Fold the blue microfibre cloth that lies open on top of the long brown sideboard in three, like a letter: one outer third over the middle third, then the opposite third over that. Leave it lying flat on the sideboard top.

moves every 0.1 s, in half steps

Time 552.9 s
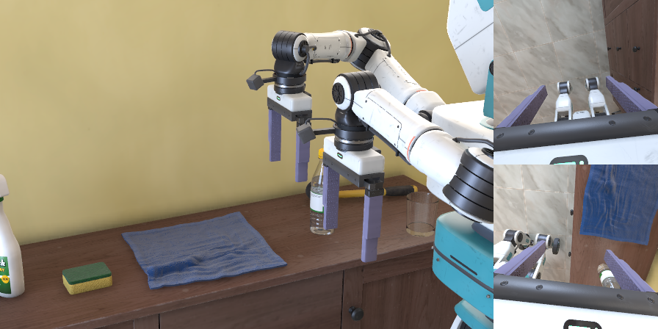C519 R527648655500600500464500593128e576593710 L547647562500600500464500593128e581595496

hold
hold
R498502501498504500500
R497504505498508500500
R493506511496514501500e506512508
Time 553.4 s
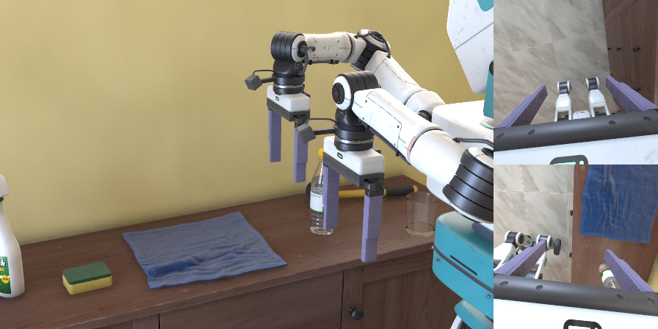C519 R526648656500600499468501595128e576594711 L547647562500600500464500593128e581595496

R488506514494520500500e508516510
R486510515492524498500e507522512
R485516517490528498500e507526512
R484520516490532498500
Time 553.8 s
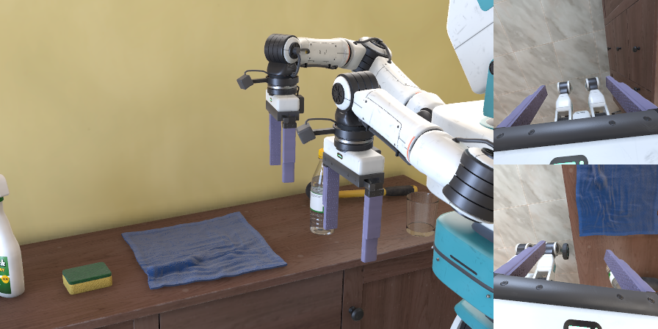C519 R523651659500600492488508599128e577599713 L547647562500600500464500593128e581595496

R482522516488536497500
R480528516487538495500
R477532511487538493500e496540507
R476536506488540491500e492546506
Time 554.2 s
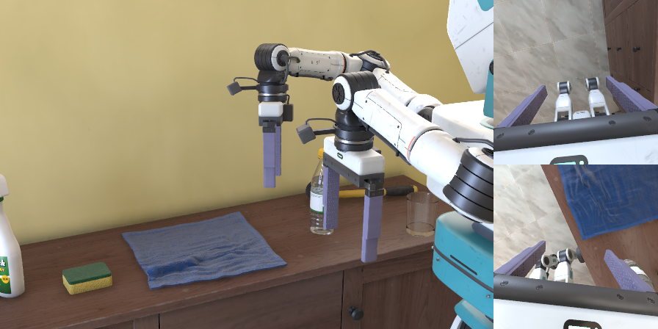C519 R518657662501598482517518597128e578608716 L547647562500600500464500593128e581595496

R475540500488540489500e485548502
R475544494491538487500e480548499
R472546489493538488500e474546496
R470544480493536486500e473546491
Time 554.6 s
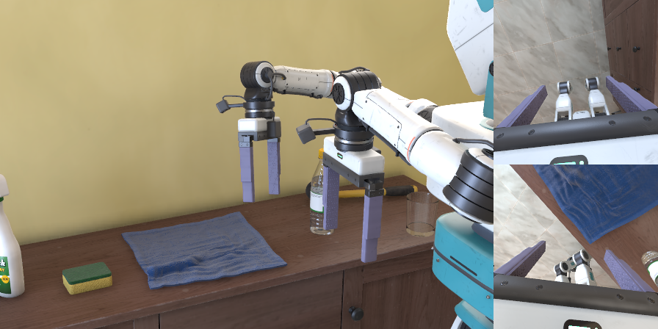C519 R512667660504596474547521586128e573618715 L547647562500600500464500593128e581596496

R469544474495534486500e465538485 Le502498500
R470544472500532485500e461532484
R465540467503534486500e454526476
R466536465505530487500e453516474
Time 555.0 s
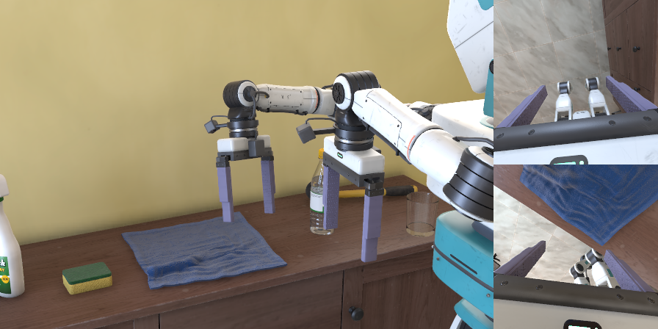C519 R506676653508596472568515572128e564626711 L547647562500600500465500593128e581595496

R467530467508526492500e457506475
R468524471512526495500e459500473
R467518475514524495500e460496471
R466512479513522497500e462486472
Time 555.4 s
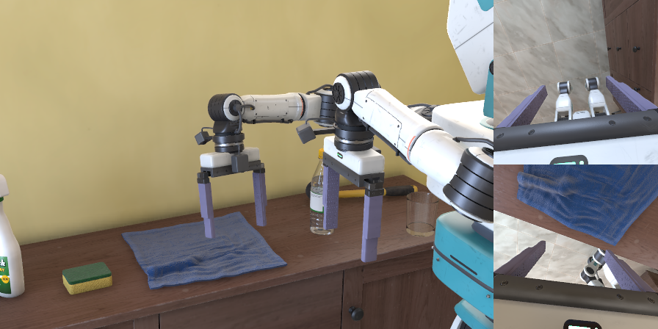C519 R498681647508597479581505558128e555627705 L547647562500600500464500593128e581595496

R467508485515522500500e466482473
R467504492516522502500e469478474 Le500500500
R470500495516520502500e473476475 Le500500500
R471494499516518504500e477478476
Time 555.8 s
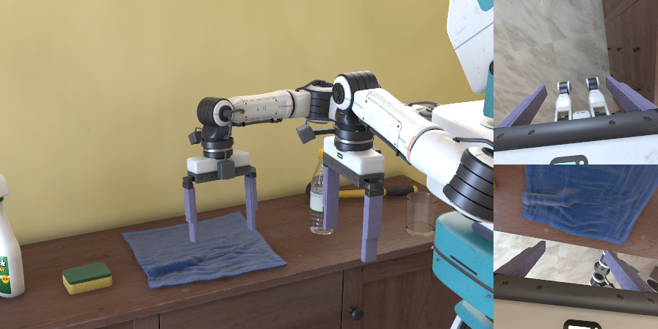C519 R491681645505599490589500545128e548622698 L547647562500600500464500593128e581595496

R475492502513516505500e484476482
R477492502511512505500e487480484
R480492505511510505500e491482487
R484494504509510504500e492488490
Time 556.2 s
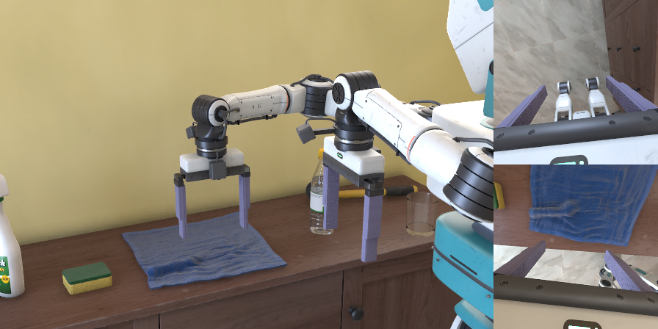C519 R486680646501600498593499536128e544617695 L547647562500600500464500593128e581595497

R491496504505506503500e497490495
R496498501
hold
R500500500
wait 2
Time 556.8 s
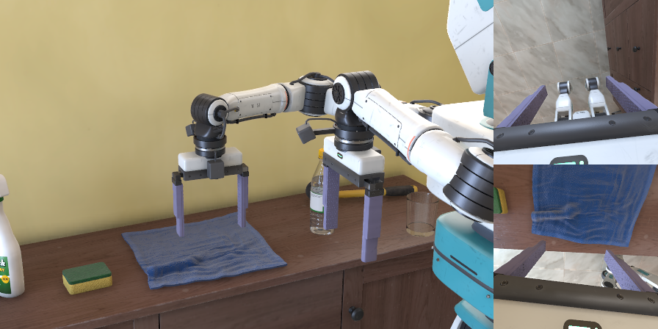C519 R485679647500600500594500534128e544616694 L547647562500600500464500593128e581595496

R492504498500502500490
R483510496500502500460
R466520489500500500460
R451528484500498500460
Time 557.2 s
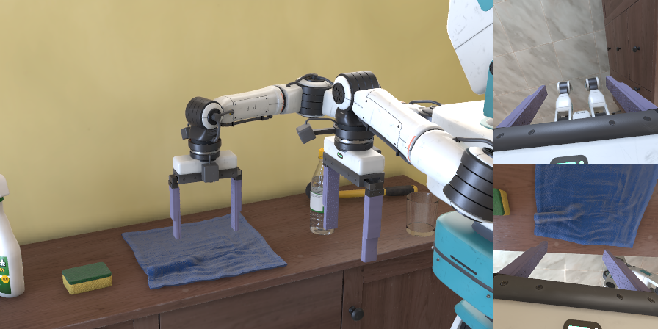C519 R481681645500600500594500534109e541617691 L547647562500600500464500593128e581595496

R437536480500500500460
R427544478501500502460
R425550477501500502460
R427552480500500502460
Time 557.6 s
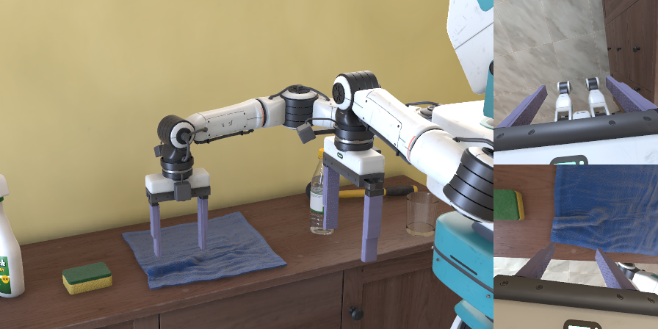C519 R467691641501600500594499534088e532620676 L547647562500600500464500593128e581595496

R436548482
R448542485501500502460
R465530491501500502476
R479520495
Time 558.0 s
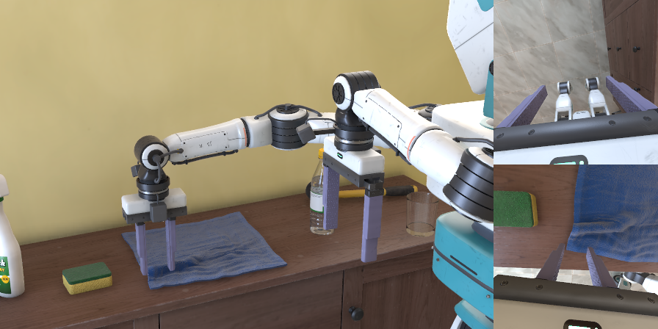C519 R456700638501600500594499534043e527625659 L547647562500600500464500593128e581595497

R490510498
hold
hold
hold
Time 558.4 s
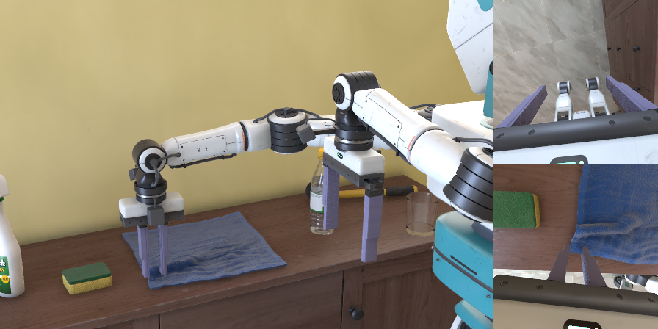C519 R455701637500600500594500534026e526626657 L547647562500600500464500593128e581595496

hold
hold
R503510503
R509528504
R511538505
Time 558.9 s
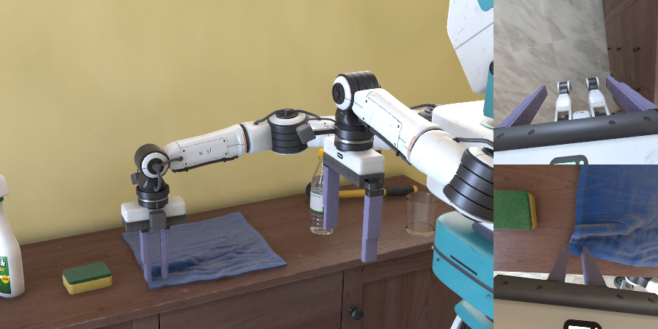C519 R456705638500600500594500534026e527627659 L547647562500600500464500593128e581595496

R507532504
R502514500
hold
hold
hold
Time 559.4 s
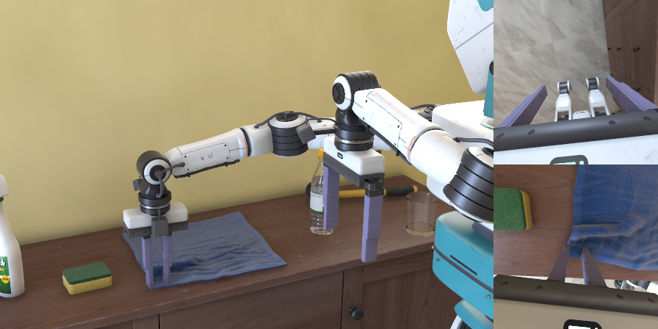C519 R456708638500600500594500534026e527629660 L547647562500600500464500593128e581595496

R500504500
R500508500500500502500
R500510500
hold
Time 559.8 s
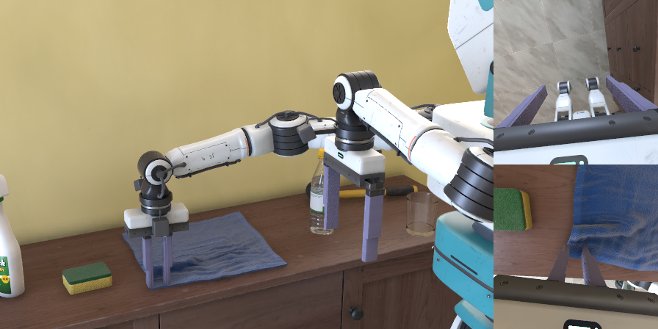C519 R456708638499600500594501534026e527629661 L548647562500600500464500593128e581595496

R500510500
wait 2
R502510500500500500490
R506512501500498498490
R509510504500498498490
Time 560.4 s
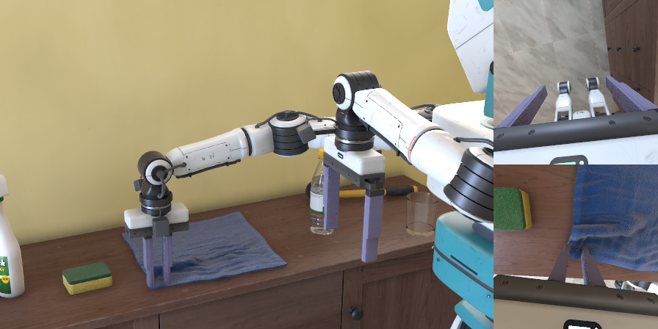C519 R457708638500600500594500534017e527629661 L548647562500600500464500593128e581595496

R513510505500500498490
R511510505500500498492
R513508505500500498492
R511508505
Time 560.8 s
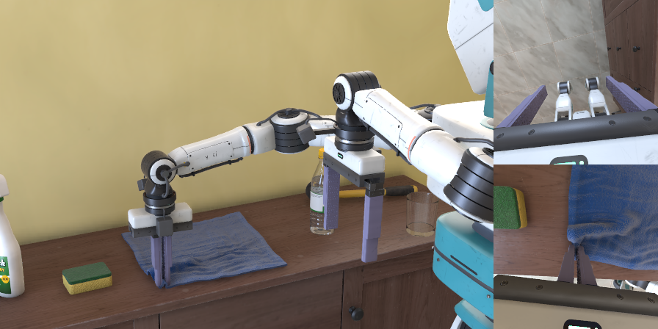C519 R459708639500600500594500534007e528629665 L548647562500600500464500593128e581595496

R507508504500500500495
R505508503
hold
R501508502500500498500
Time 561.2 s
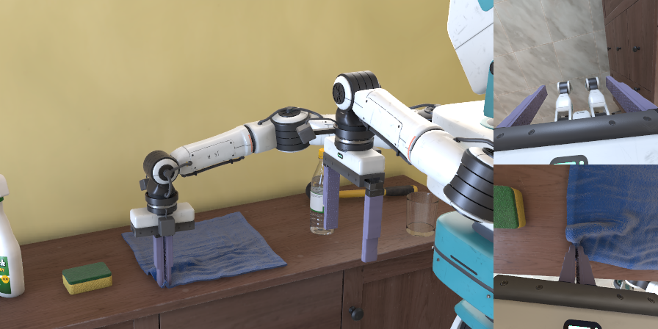C519 R459708639499600500594501534004e529628667 L548647562500600500464500593128e581595496

hold
hold
R505502497
R507498489
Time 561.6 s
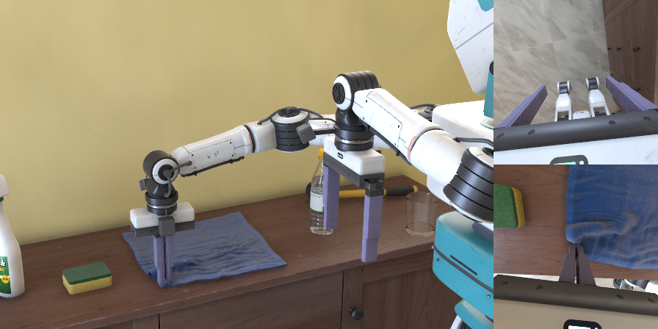C519 R460708639500600500594500534004e529628666 L547647562500600500464500593128e581595496

R507498479
R507496473
R506496475
R507498481
